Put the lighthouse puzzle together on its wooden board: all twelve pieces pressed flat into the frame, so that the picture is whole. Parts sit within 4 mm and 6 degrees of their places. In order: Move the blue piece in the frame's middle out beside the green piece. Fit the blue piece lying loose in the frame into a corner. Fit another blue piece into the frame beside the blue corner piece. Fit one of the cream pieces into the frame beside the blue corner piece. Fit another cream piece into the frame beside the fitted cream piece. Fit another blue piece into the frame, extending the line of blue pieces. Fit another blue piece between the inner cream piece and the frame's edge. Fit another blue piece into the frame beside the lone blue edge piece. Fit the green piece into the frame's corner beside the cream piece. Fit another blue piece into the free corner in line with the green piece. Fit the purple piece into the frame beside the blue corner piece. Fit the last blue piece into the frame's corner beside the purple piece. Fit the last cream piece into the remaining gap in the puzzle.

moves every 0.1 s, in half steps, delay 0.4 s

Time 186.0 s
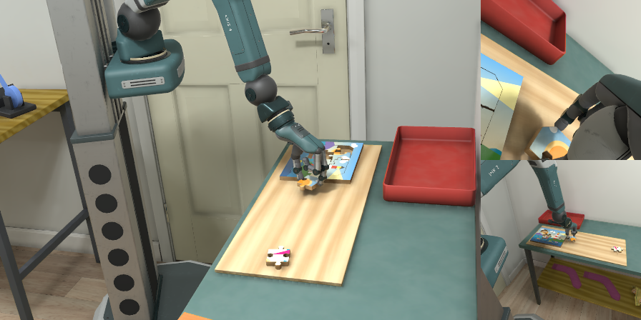C524 R526660573501600493577494436024t515519625i516573626m507543570e476528615

R566502613502472501500
R569512612507472514500
R566520605510474524500
R560524594513476528500
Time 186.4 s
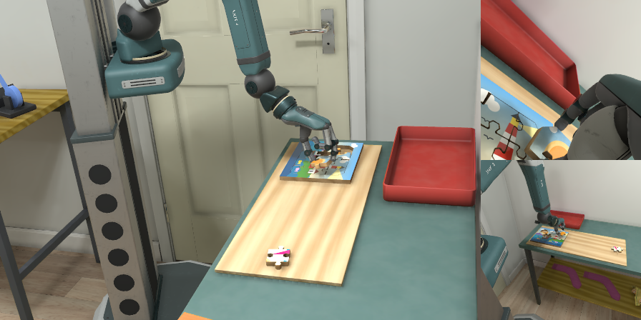C524 R535656589516597483583477449024t515519625i516573626m507543570e481526624

R545522569510484524500
R525516541507490514500
R511510520503496507500
hold
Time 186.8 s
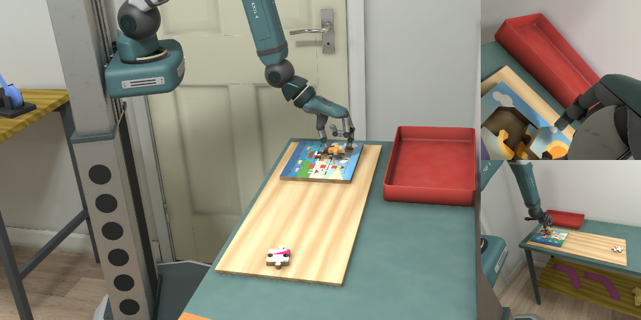C524 R549659614509599490594488467024t515519625i516573626m507543570e488527635

R502502504
hold
hold
R500502500
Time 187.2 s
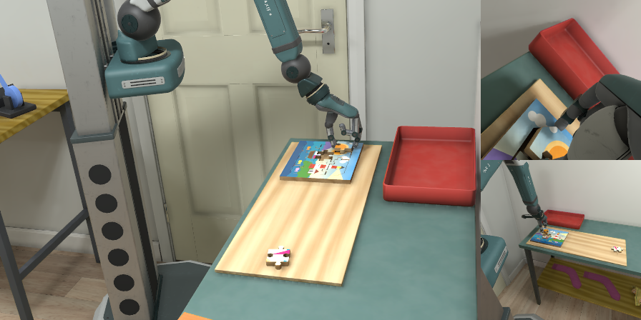C524 R553662621500600494596498473024t515519625i516573626m507543570e491529640

R502504501t501504499m500500499
R502506501
R500506500500500500500
hold
hold
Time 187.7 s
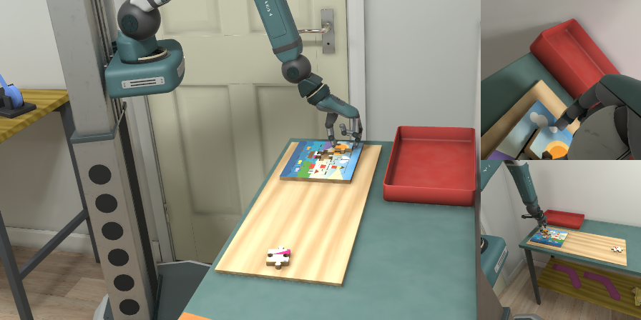C524 R553662622500600494596498473024t515519625i516573626m507543570e492529640

R499500502
R499498502
R497500501
R497502501
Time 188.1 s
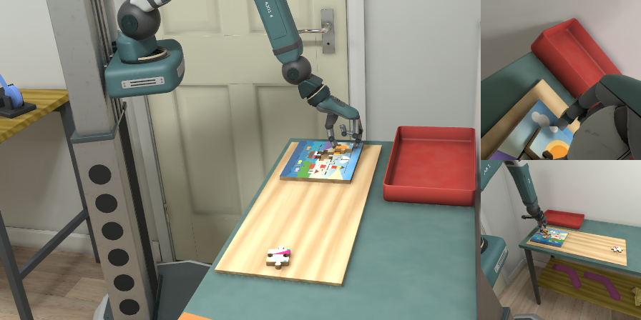C524 R553663622500600494596498473024t516519624i516573626m507543569e492530640

R500504500
hold
hold
hold
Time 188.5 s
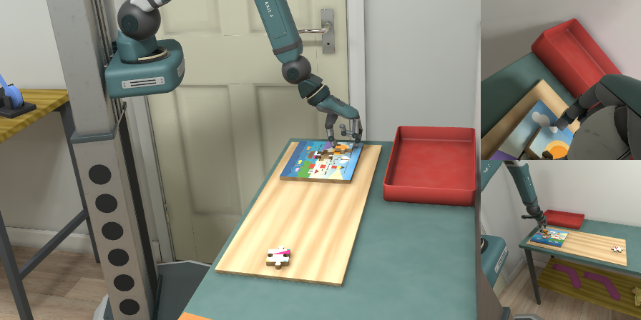C524 R553663622500600494596498473024t516519624i516573626m507543569e492530640

R500502500t501502500i500498500
R500500500t501500500i500500501
Rt500498500i500502500
R500498500t500495500i500504500
R500488500t499489500i500512499m500500501
R496476499502502501500t499491500m500500503
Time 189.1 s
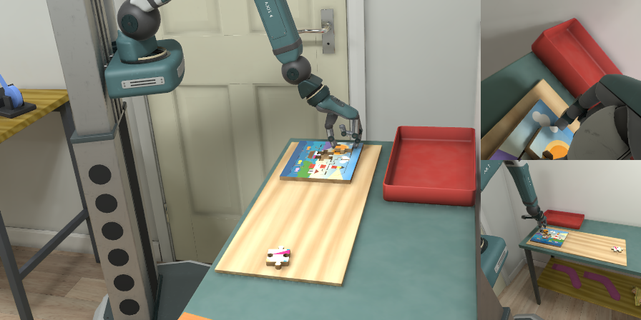C524 R553663622500600494596498473024t516519624i516573626m507543569e492530640

R474476502503502507500t500495500i500506499m500500504
R453486505505502513500t500499500
R451494505505502513500
R462502503505502511500
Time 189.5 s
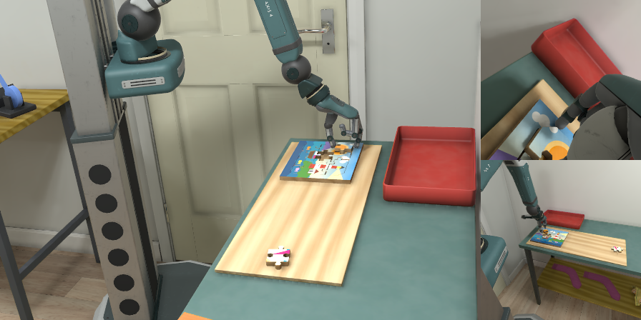C524 R553663622500600494596498473029t516516624i515576626m507543569e492529640

R477512501503502507500m500500501
R491518499
R498520499
R497526501
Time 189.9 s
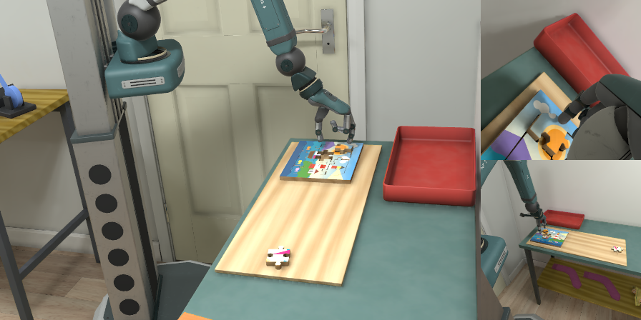C524 R546659623494600497596505472039t515509624i515584625m507543573e488524641

hold
R498518499
R497506498i500502501
R497494498i500503501
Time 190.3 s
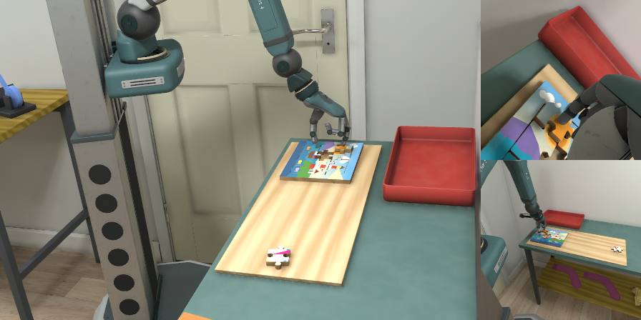C524 R543660623492600498595507471039t515509624i515583625m507543574e488524640

R498494499
hold
R500498500i500499500
hold
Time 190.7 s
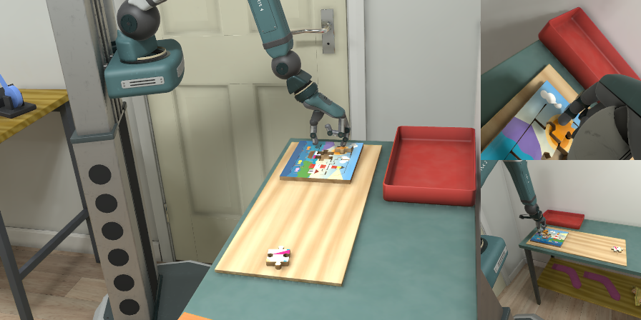C524 R543661623493600497596506471038t515509624i515582625m507543574e488525640

hold
hold
R500496500
R501494498
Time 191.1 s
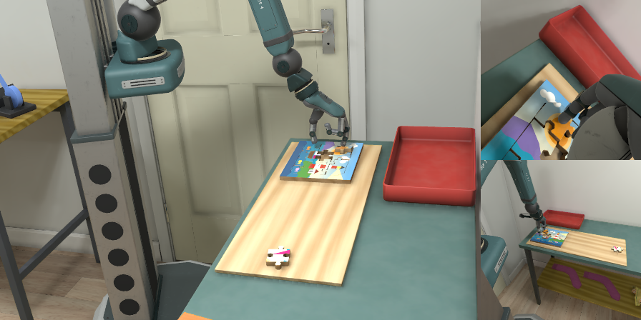C524 R543660623491600498595508471040t515509624i515585626m507543574e488524640

R503490492
R506490485500502500500
R506496485
R505502489500502500500
R504514493
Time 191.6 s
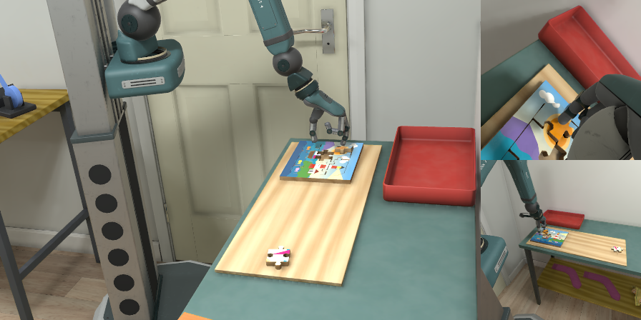C524 R543659623491600498595509471039t515509624i515584626m507543574e487523640

R502522497
R498526499
R494526501
R494526501
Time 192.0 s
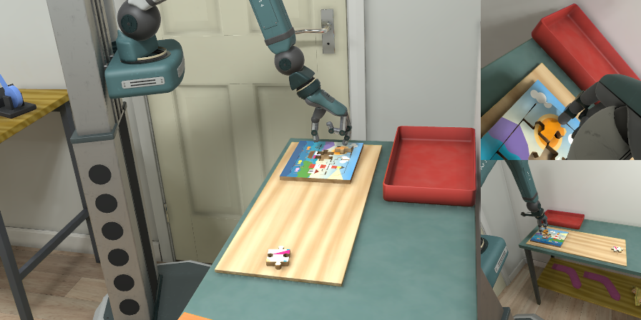C524 R544659620490600498595509470039t515509624i515584626m507543574e487523639

R494524501
R494512501i501503501
R494500501
R496498499
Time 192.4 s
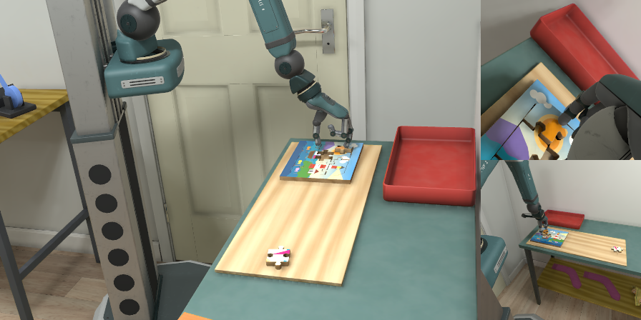C524 R545660620493600497595506470039t515509624i515583625m507543574e488525639

hold
R500500500
hold
hold
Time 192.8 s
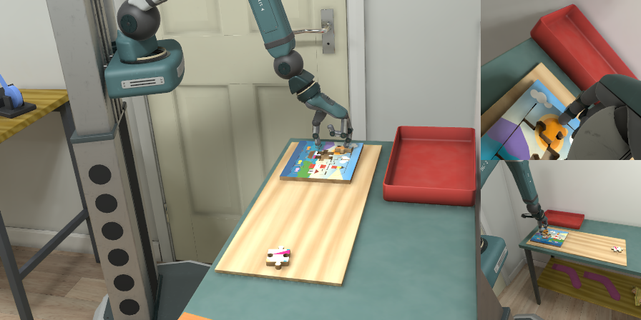C524 R544660620493600497595506470039t515509624i515584625m507543574e488525639

R499496497501500503500
R500492493501502506500i500500499
R503490481505504511500i500499499
R505492472508506517500i500499500
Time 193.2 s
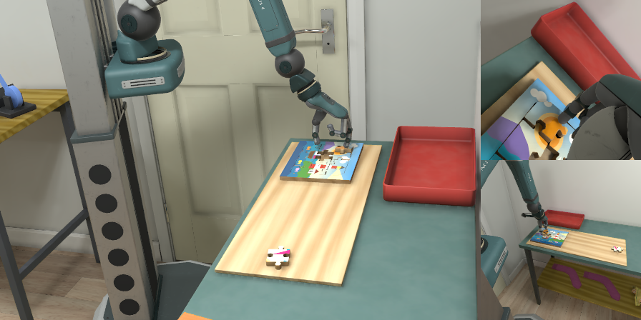C524 R544660620491600498595508470040t515509624i515585626m507543574e488524639

R505502475507504514500
R501512484503502509500
R500516493
R501514498
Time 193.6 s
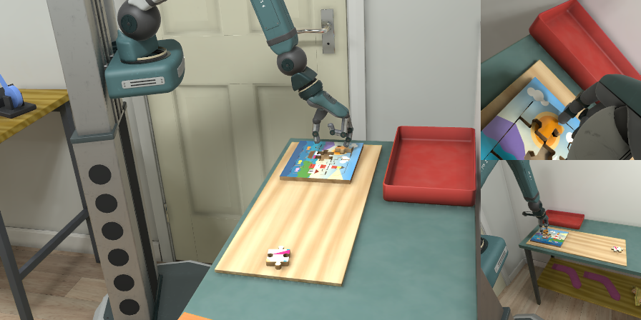C524 R544659618487599500594512469040t515509624i516585625m507543574e487524638

R501508503500500500500
R501504506
R500500507
R500500507
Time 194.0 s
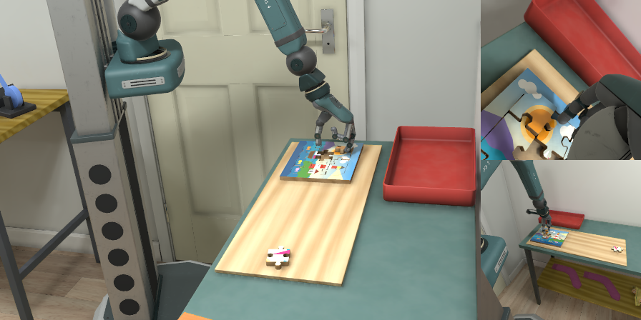C524 R545660615480598503592520467039t515509624i515584626m507543574e488526636

R499494502
R499486497
R499480497
R499482497
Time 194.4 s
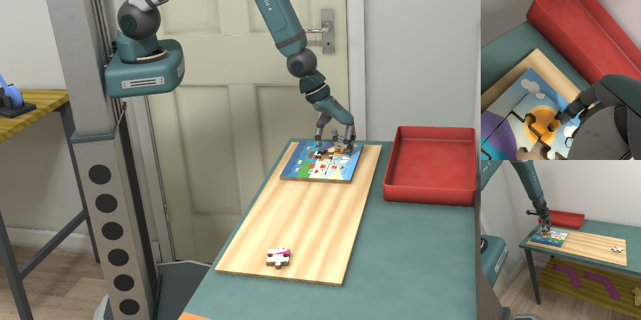C524 R545661616480598503592520467039t515509624i515584626m507543574e488527636

R501488498
hold
hold
hold
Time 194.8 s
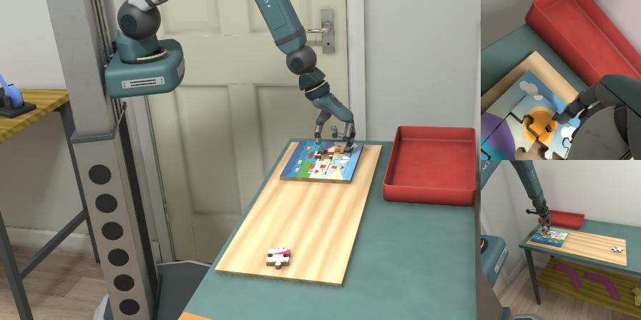C524 R545659616480598503592520467039t515509624i515584626m507543574e487525637

R495502514496498492500
R490506525493496486500
R491506528494496484500
R495506518495496487500
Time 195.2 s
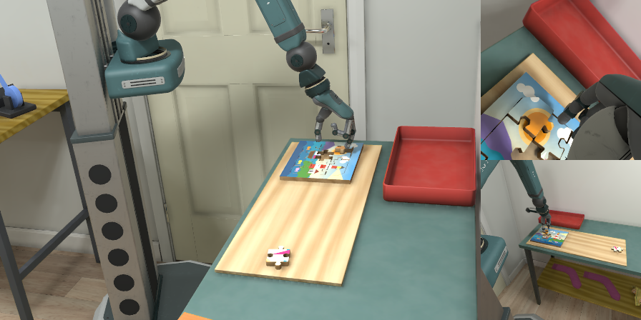C524 R545657615480598503592520467039t515509624i515584626m507543574e486524637

R498514511
R499524504
R501526503
R497528501i500501500
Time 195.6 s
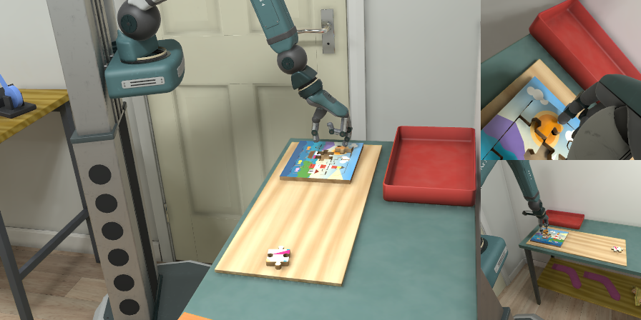C524 R544658619489599499594511469039t515509624i515584626m507543574e486523639

R497528501i500502500
hold
R494512501i501504501
R493500500i501505501
